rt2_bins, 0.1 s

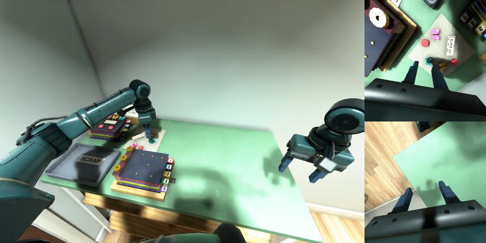R 434 -240 938, 1 0 -100, 16 99 0, 68. L 518 308 887, -2 0 -100, 84 54 -2, 34. Base. Camera 112 24 1311, 76 22 -61, 28 -96 0

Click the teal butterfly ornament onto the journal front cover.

0 128 128 128 128 128 128 98 132 128 123 129 128 147 175 128 128 128
